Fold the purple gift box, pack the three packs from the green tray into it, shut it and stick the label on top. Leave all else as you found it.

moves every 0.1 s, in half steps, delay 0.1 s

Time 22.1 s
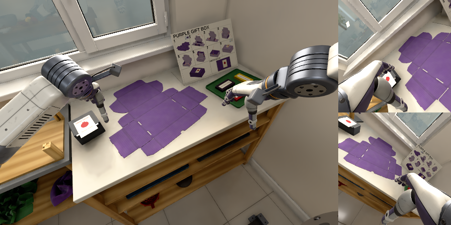C546 R545595329500600500457500590096t515488623i521606624m504606625r487607622l472604602e593493257 L431594344500600500543500410096t515512623i521394624m504394625r487393622l472396602e388569262

hold
B500497500
B500488500
B500475500
B500462500
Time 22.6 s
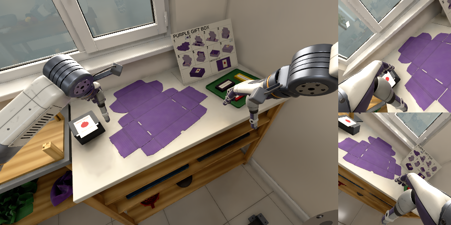C546 R546594330500600500457500590096t515488623i521606624m504606625r487607622l472604602e595493258 L433593345500600500543500410096t515512623i521394624m504394625r487393622l472396602e390569263

B500451500
B500444500
B500438500
B500435500
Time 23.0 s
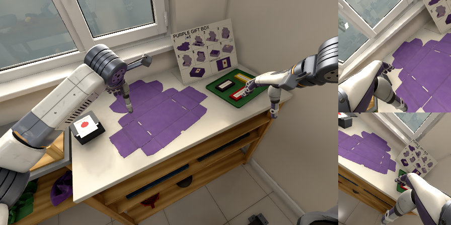C546 R567595340500600500457500590096t515488623i521606624m504606625r487607622l472604602e612493266 L453594355500600500543500410096t515512623i521394624m504394625r487393622l472396602e407569271

B500435500
B500437500
B500441500
B500448500
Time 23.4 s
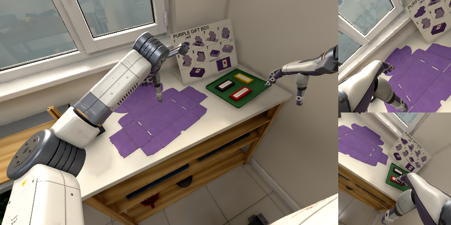C546 R592595351500600500457500590096t515488623i521606624m504606625r487607622l472604602e637493278 L478594367500600500543500410096t515512623i521394624m504394625r487393622l472396602e432569283

B500458500
B500469500
B500481500
B500492500
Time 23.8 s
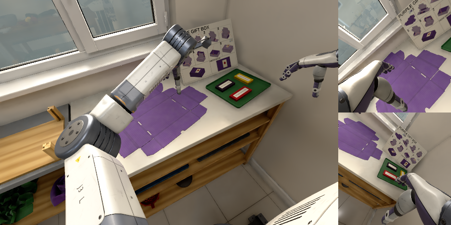C546 R607595359500600500457500590096t515488623i521606624m504606625r487607622l472604602e654493286 L494594374500600500543500410096t515512623i521394624m504394625r487393622l472396602e449569291

hold
hold
hold
hold
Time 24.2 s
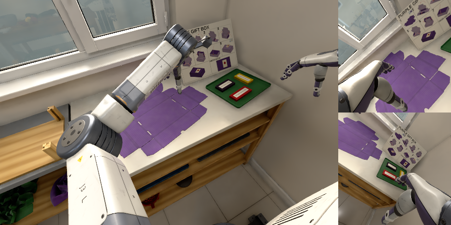C546 R607595359500600500457500590096t515488623i521606624m504606625r487607622l472604602e656493287 L494593374500600500543500410096t515512623i521394624m504394625r487393622l472396602e451569292

hold
hold
hold
hold
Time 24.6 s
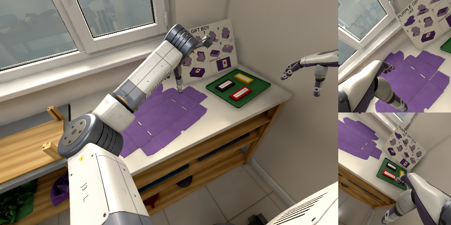C546 R608595359500600500457500590096t515488623i521606624m504606625r487607622l472604602e656493287 L494594374500600500543500410096t515512623i521394624m504394625r487393622l472396602e451569292

hold
hold
hold
Rt500496499i500505498m500502499r500501500
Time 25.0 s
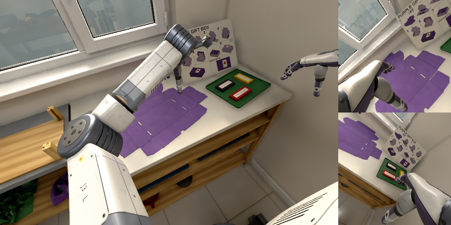C546 R608595359500600500457500590096t515488623i521606624m504606625r487607622l472604602e656493287 L494594374500600500543500410096t515512623i521394624m504394625r487393622l472396602e451569292

Rt500488495i500514493m500509495r500506497l500502498
Rt499482489i500522486m500517489r500514492l499509494
Rt501481486i500519485m500518487r500516489l499513490
Rt504486488r500517487l497519483
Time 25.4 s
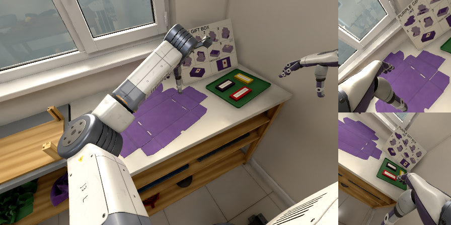C546 R607595359500600500457500590096t515474616i521620617m504618618r487616617l472608600e656493287 L494594374500600500543500410096t515512623i521394624m504394625r487393622l472396602e451569292

Rt501493493m500509493r500510491
Rt499497497m500505496r500507494
Rr500503497l500503496
Ri500501499
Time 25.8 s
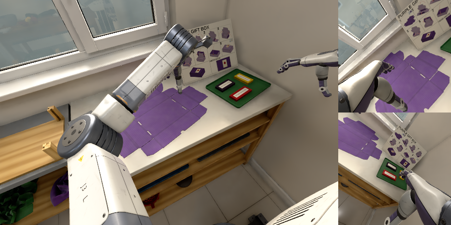C546 R608595359500600500457500590096t516464607i521629608m504630609r487630606l469624585e656493287 L494594374500600500543500410096t515512623i521394624m504394625r487393622l472396602e451569292

Lt500504499i500495498m500498499
Lt498512494i500491495m500491495r500495497l500498498
Lt501519489i500480487m500483489r500487492l499491494
Lt502519487i500480485m500482487r500483489l499487490
Lt500513489r500483487l497481483
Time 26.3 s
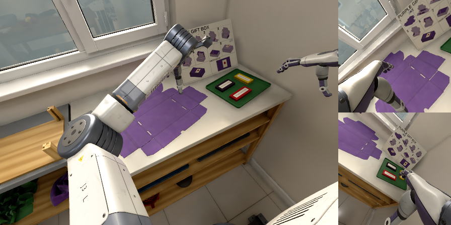C546 R608595359500600500457500590096t515464607i521630607m504630608r487631604l470624585e656493287 L494594374500600500543500410096t514523618i521385620m504385620r487388619l472394601e451569292

Lt502507493i500493492m500491492
Lt499503497m500495496r500493494
Lt498501499i500499499l500497496
Lt499500499
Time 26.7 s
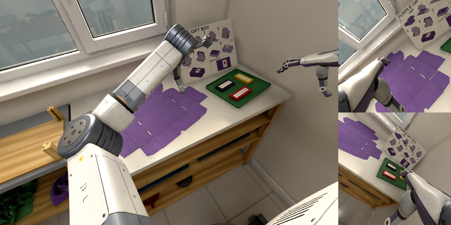C546 R608595359500600500457500590096t515464607i521630607m504630608r487631604l470624585e656493287 L494594374500600500543500410096t516536607i521371608m504372610r487372606l469377586e451569292

Re524522495
Re545544489
Re555558487
Re551560489
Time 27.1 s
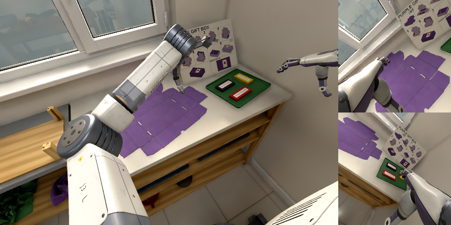C546 R607595359500600500457500590096t515464607i521630607m504630608r487631604l470624585e660497286 L494594374500600500543500410096t515536606i521370607m504370608r487370605l470376585e451569292

Re547562489
Re544562491
R484514507500496500500t500505505i500495505m500495505r500495504l502495506e537568516 L494508504t500496505i500505505m500505505r500505504l502505506
R457544521500490500500e530586564 L487522513
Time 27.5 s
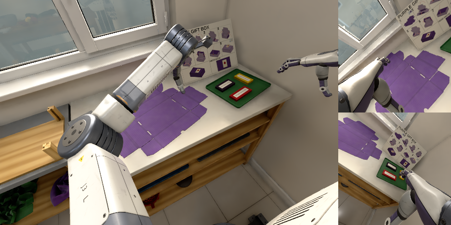C546 R608595359500600500457500590096t515464607i521630607m504630608r487631604l470624585e670509284 L494594374500600500543500410096t515536606i521370607m504370608r487370605l470376585e451569292

R432574534500484500500i500495505m500494505r500495504 L477538523t500496504i500506505m500505504r500505504
R420586541500482500500t500503502i500495504m500495503r500496504 L474546530502500502500t500497503i500505504m500505504r500504504
R418586543502482502500t500503502r500496503 L472546530t500497502m500503502r500503503
R416580539502482502500t500503502 L475544523t500497502i500502501
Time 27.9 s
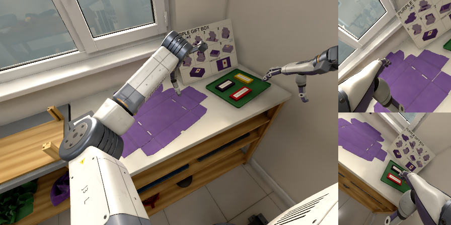C546 R597607364500600500449500586096t515469612i521624613m504624614r487625609l471619591e675530300 L491599378500600500543500410096t515532611i521377613m504376614r487375610l471381591e451572291

R414574537502482502500t500502501i500496502m500499501r500499501 L475540521i500503502m500502501
R408568541502482502500t500499499i500499500 L475542523t499500500i500501500m500501500
R404562546502482502500t500501500i500498500 L473544526502500500500t500499501i500502501m500501501
R399554548502480502500t500507504i500497502m500498501 L474544528t500499500i500499499m500499500
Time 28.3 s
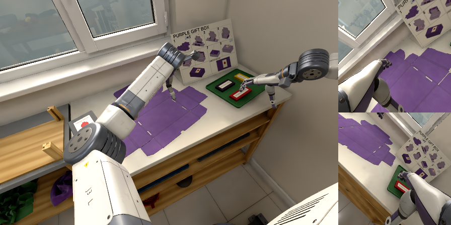C546 R580621373499600501439499579096t515471613i521620615m504622615r487623611l471619591e669569314 L486608383499600501543501410096t515529613i521380615m504379616r487377612l471381591e452575291

R393544548502480502500t500512507i500493503m500496501 L471542526
R391532548502482502500t500513507i500493504m500496501 L473542524502500502500
R391526548502482500500t500495497i500504498m500502499 L473544524
R391520550502482500500 L475544525
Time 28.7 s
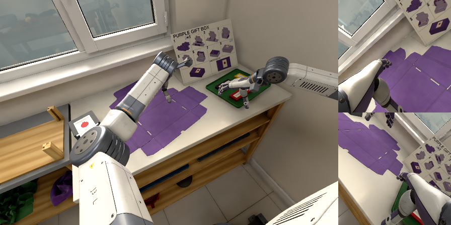C546 R560631382498600501429498571096t515481619i521614618m504618617r487623612l471619591e650593325 L480616388499600502543502410096t514527614i521379614m504378616r487377612l471381591e453578291

R391518550502482502500 L474542528502498500500
R391516552502482502500 L475542525e512504505
R391516550502482502500 L475542523502500500500
R391514552502482502500 L473542526504500502500
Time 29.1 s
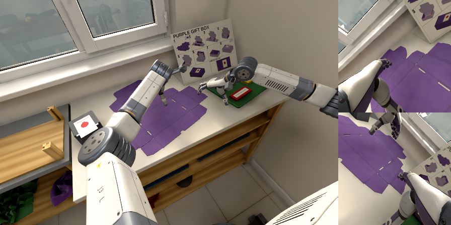C546 R538635393497600501421497561096t515472614i521621615m504622615r487623612l471619591e628600335 L475625393499600502543503410096t514527614i521379614m504378616r487377612l471381591e456580292

R391516552502482502500 L473544526
R393516552504482502500 L475544525
R393516552504482504500 L475542523
R399516552502482504500 L477540523
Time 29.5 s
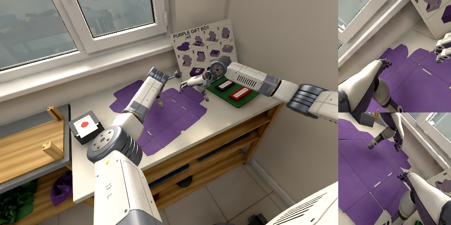C546 R519637402497600501414497552096t515472614i521621615m504622615r487623612l471619591e604599342 L471633398498600504543504410096t514527614i521379614m504378616r487377612l471381591e460582293

R412514543502486502500 L479534521
R447508525 L487520513
R481502511502498502500
L500498500502500502500
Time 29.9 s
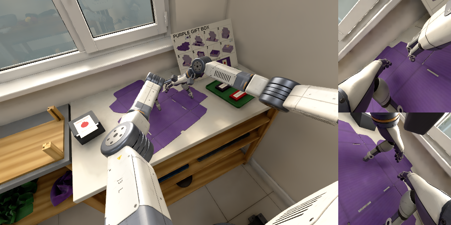C546 R499640411496600502409495541096t515472614i521621615m504622615r487623612l471619591e581592344 L466641402498600504543504410096t514527614i521379614m504378616r487377612l471381591e466582296

hold
hold
hold
hold
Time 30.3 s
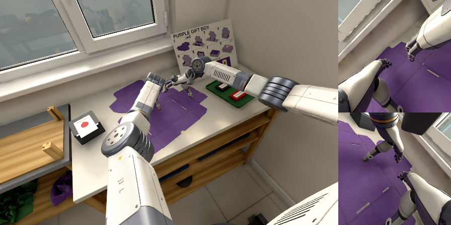C546 R500640412495600502409494541096t515472614i521621615m504622615r487623612l471619591e581592344 L466640402497600505543505410096t514527614i521379614m504378616r487377612l471381591e466582296

R502524500 L502524500
R504544500 L504544500
R502552500 L504552500
R500540500 L500540502e518504505
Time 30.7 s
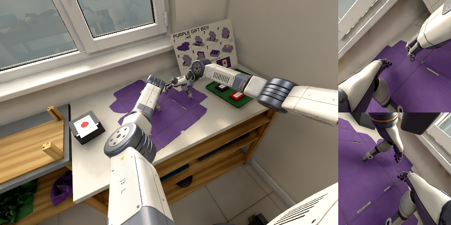C546 R500643412495600502409494541096t515472614i521621615m504622615r487623612l471619591e580593343 L466643402497600505543505410096t514527614i521379614m504378616r487377612l471381591e468584296

R500524500 L500522500e510500503
R506514496500502498500 L502514496500502500500e498504498
R521516479500506500500 L515514483500506500500e467518480
R541514454500512500500 L534514466502512500500t503501500
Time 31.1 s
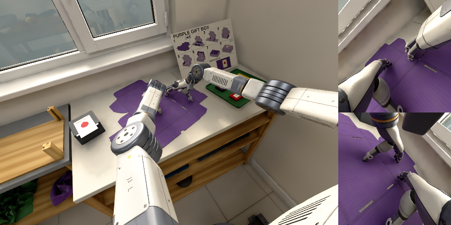C546 R500648412495600502409495541096t514472614i521621615m504622615r487623612l471619591e578593342 L467648402498600504543505410096t513527614i521379614m504378616r487377612l471381591e471584297

R564514424500518502500 L553514445502516502500t504501500
R575514408500522502500t503500500e638558468 L564512432502520502500
R578514399500522504500 L570514428502522502500
R574514402498522504500 L570514430502522500500
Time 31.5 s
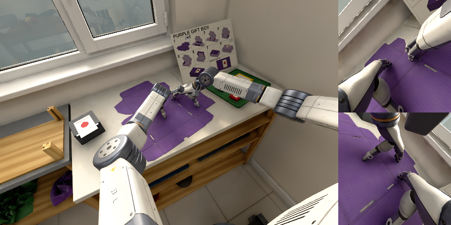C546 R510648399497600503414496551096t513472614i521621615m504622615r487623612l471619591e599603339 L476648393498600504533504406096t515528614i521379614m504378616r487377612l471381591e459588290

R567514410498520502500t504499500 L562514434502520500500
R556514427500518502500 L553514445502516500500e470516470
R533512454t504500500 L532512466502510500500t503500500e483510481
Le493508490
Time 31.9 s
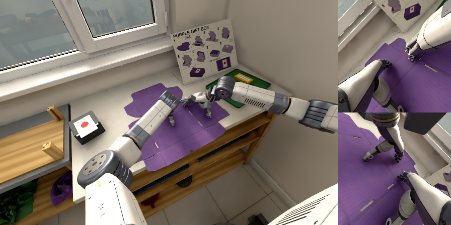C546 R522648382497600503422495562096t515472614i521621615m504622615r487623612l471619591e617609331 L488648381499600504520505402096t515528614i521379614m504378616r487377612l471381591e452592283

R504514496 L502514496
R502514498
hold
Rt503501502i500498502m500498502r500497502l500497503
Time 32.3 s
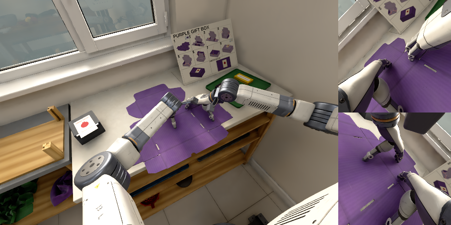C546 R524648380497600503422496563096t515472614i521621615m504622615r487623612l471619591e619609330 L489648379500600504518504402096t515528614i521379614m504378616r487377612l471381591e451592282

R507490484t501510507i500488508m500488508r500488508l501488509 L502512498
R512458463t501512507m500488508r500488508l500489509 Lt504500500
R514450435t501510505i500488507m500488507r500488507l500490508
R513466413t500505502m500495503r500495503
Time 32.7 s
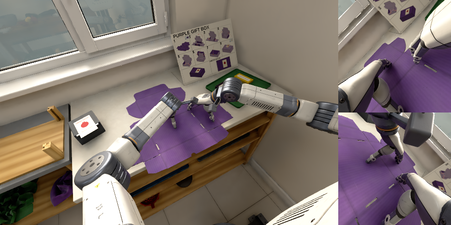C546 R525643375496600503423495563096t515481620i521611622m504611623r487612619l472608599e621609330 L489648379500600503518503402096t515528613i521379614m504378616r487377612l471381591e451592282

R512490395t500504502m500496502r500496502 L502512496
R512498393t500503502m500499500 L502516498
R512502391502502504500t500505501i500494502m500496501
R512506389506504508500t499500500i500499500m500499500
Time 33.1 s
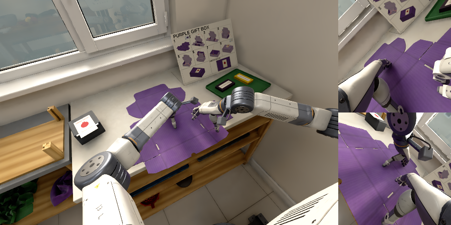C546 R527640355496600504423494563096t515486622i521606624m504607625r488607621l472603603e628612325 L489648379500600504518504402096t515528613i521379614m504378616r487377612l471381591e451592282

R512512389509504514500t500501501i500501500e535528442
R512514389511504515500m500501500
R512514391513504515500
R510512389515504515500
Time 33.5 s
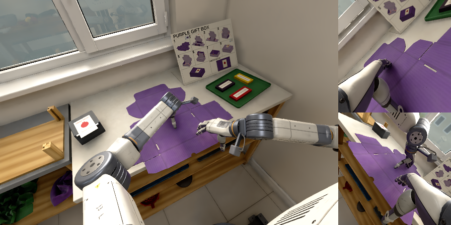C546 R529642336488599510425484565096t515488623i521606624m504606625r488607622l472603603e634617313 L489648379500600503518503402096t515528613i521379614m504378616r487377612l471381591e451592282

R506518393515504515500
R504530398513506515500
R494556424513506517500e521520407
R482586457515506515500e510514425 Lt505499500
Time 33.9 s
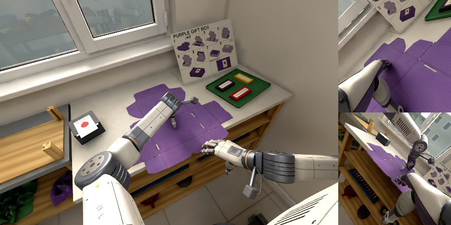C546 R530646313477595522431469565096t515488623i521606624m504606625r488607622l472603603e639624294 L489648379500600503518503402096t515528613i521379614m504378616r487377612l471381591e451592282

R465604492511502511500
R457600517506500506500
R454554539 L500516498
R455498547
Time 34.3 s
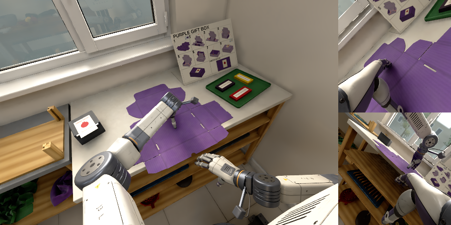C546 R524663311471592528434460564096t515488623i521606624m504606625r488607622l472603603e638628283 L490648379500600503518503402096t514527614i521379614m504378616r487377612l471381591e451592282

R468450536496500498500e464508542 Lt506500500
R487428517492502492500e472502542
R495416512485502485500m499504499r500501500e463502550 Lt507502499
R491410517481500479500m499505498
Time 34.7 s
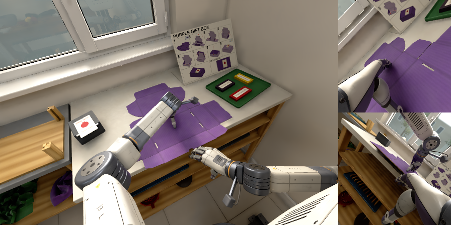C546 R518656316474593526434463566096t515488623i521606624m505603626r488606622l472603603e631630288 L489648380500600503518503402096t514527614i521379614m504378616r487377612l471381591e451592282

R486410529479498479500m499506498 Lt507502499
R480418539481498479500r500502499
R471436550485508485500m499505499 Lt507502499
R459454558491520490500r500504498
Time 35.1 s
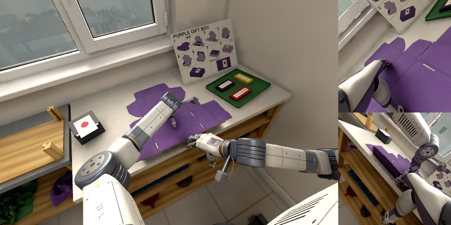C546 R516641321487598513430481569096t515488623i521606624m504607625r488605622l472602603e619630300 L489648380500600503518503402096t515528614i521379614m504378616r487377612l471381591e451592282

R455478561496528494500
R457496559498530496500r499504499e425500514
R465510550500526498500e446498509 Lt505500500
R473516546502518500500r499505499 Lt504500500
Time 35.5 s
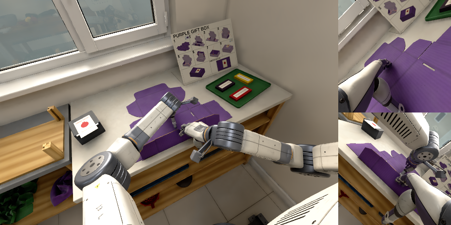C546 R508638332492599511443487581096t515488623i521606624m504606625r488605622l472603603e601631305 L489648380500600504518504402096t517529613i521379614m504378616r487377612l471381591e451592282

R484520533m500503500r499506498
R493520518500504500500m500504500
R498520508 Lt503500500
R500524506m500507499 Lt503500500
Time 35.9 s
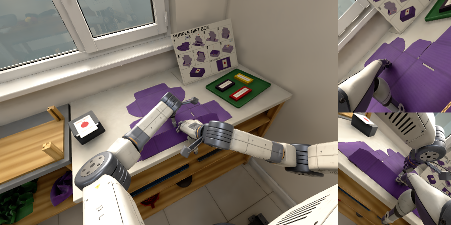C546 R505640336492599513448485584096t515488623i521606624m504604625r487607621l472603603e597631305 L489648379500600504518504402096t516529613i521379614m504378616r487377612l471381591e451592282

Lt503500499
R502522508m501507500r500502500 Lt503501499
Rm501507500 Lt502501499
Rm501508500 Lt502502499
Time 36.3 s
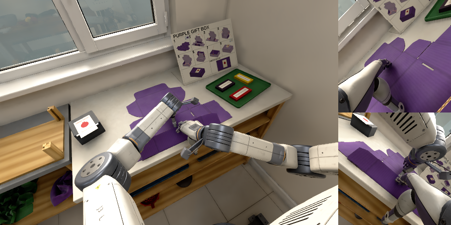C546 R504640336491598515449483584096t515488623i521606624m504605625r487609621l472603603e598631304 L490648379500600504518504402096t516529613i521379614m504378616r487377612l471381591e451592282

Rr500501500 Lt501503498
Lt501504497
Rm500509500r499500500 Lt501504497
Lt500505498
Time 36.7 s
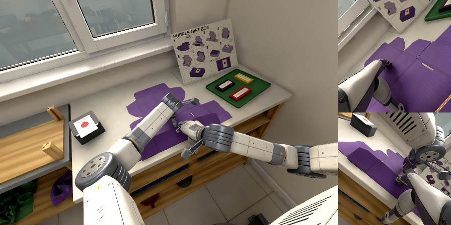C546 R505640336491598515449482584096t515488623i521606624m504605625r488609621l472603603e598631304 L490649379500600504518504402096t516531611i521379614m504378616r487377612l471381591e451593282

Rr499499500 Lt499498502
Lt499496503
Rm501510500r501499500 Lt499494504
Li500502501m500502500
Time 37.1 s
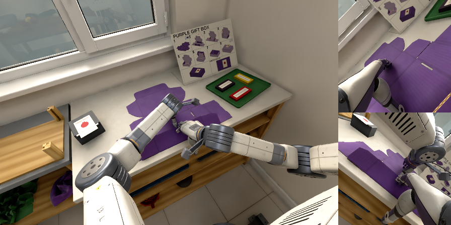C546 R505640336491598515449482584096t515488623i521606624m504605625r487608621l472603603e598631304 L490649379500600504518504402096t515533610i521379614m504377615r487377612l471381591e451593282

Rm501510500r501499500 Lt500490506i500506503m500504501
Lt501483509i500510505m500506502
Lt501485508i500507503
Rm500506499 Lt501488506i500502501m500502501
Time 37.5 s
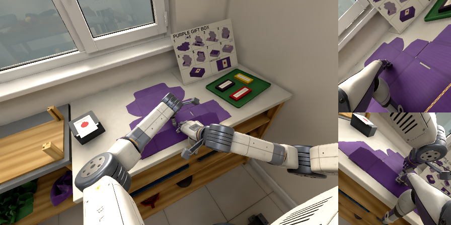C546 R505641336491598515449482584096t515488623i521606624m504609626r488607621l472603603e598631304 L490648379500600504518504402096t514529613i521384617m504381616r487377612l471381591e451593282

Rm500502499 Lt502493504i500498499m500499500
Rm500501500 Lt502497502i500496498m500497499
Rm500499500 Lt502498501i500495498
Rm500498501 Lt501501499i500493497m500496499
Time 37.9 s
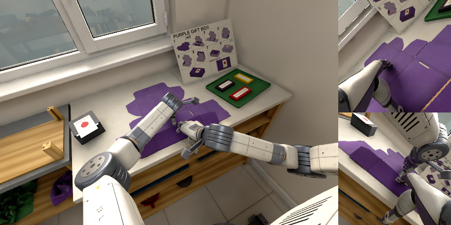C546 R505641336491599515449483584096t515487623i521606624m504612624r488607621l472603603e598631304 L490648379500600503518503402096t514527615i521385617m504381617r487377612l471381591e451592282

Rm500497501 Lt500502499m500497499
Lt502502498
Rm500496502
Rm500495502
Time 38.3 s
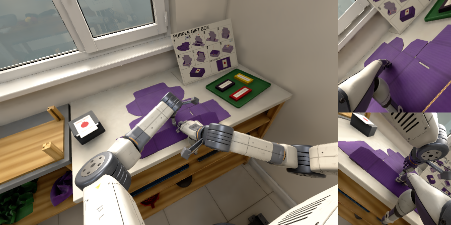C546 R504641337491599515449483584096t515487623i521606624m504611624r488607621l472603603e598631304 L490648379500600503518503402096t513528614i521379615m504378616r487377612l471381591e451592282

Lt503502499
Rm501494502
Rm500495502 Lt504501499
hold
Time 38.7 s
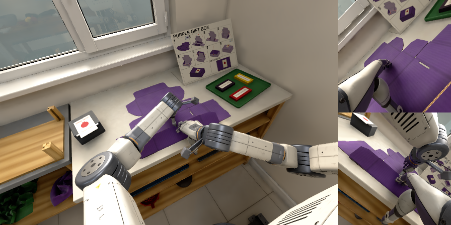C546 R504641337491599514449483584096t515487623i521606624m504608625r488607621l472603603e598631305 L490648379500600504518504402096t513529613i521379614m504378616r487377612l471381591e451592282

Rm500497501 Lt504500500
Lt503501500
R502512502
Lt503500500
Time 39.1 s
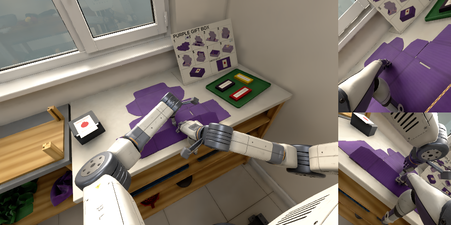C546 R504641337491599514448483584096t515488623i521606624m504604626r488607621l472603603e598631305 L490649379500600504518504402096t515529613i521379614m504378616r487377612l471381591e451592282

Rm500500501 Lt503499501
Rm500501501 Lt503498501
Rm500502500
hold
Rm499503500 Lt503499500
Lt503500500
Rm499504501 Lt503501499
Lt503502499
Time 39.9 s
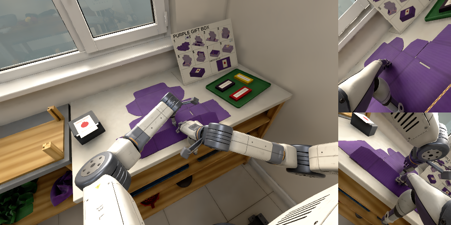C546 R504641336491599514448484584096t515488623i521606624m504604626r488607621l472603603e598631305 L490649379500600504518504402096t515529612i521379614m504378616r487377612l471382591e451592282

Rm500504500 Lt503503498
Rm500505500 Lt502504498
Lt502504498
Rm500506500 Lt501503498
Lt501503498
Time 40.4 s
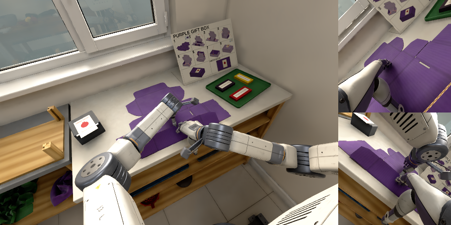C546 R504641336491599514448484584096t515488623i521606624m504604626r488607621l472603603e598631304 L490649379500600504518504402096t516533610i521379614m504377615r487377612l471382591e451593282

Rm500506499
hold
Rm500507499 Lt500501499m501502500
Lt499501499
Lm501502501
Rm500507499
Rm500508499 Lt499500500
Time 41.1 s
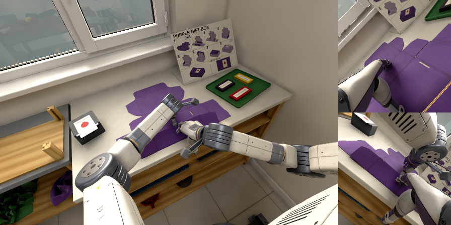C546 R505641336492599514448484584096t515488623i521606624m504605625r488607621l472603603e598631304 L490649379499600505518505402096t515536608i521379614m504377615r487377612l471382591e451593282

Lt498500500
hold
Rm500508499
hold
Lm500503502
Rm500509499 Lt498499500
hold
R500506506 L498512500t498499499
R500500506 L498516500m500504501
R497494510
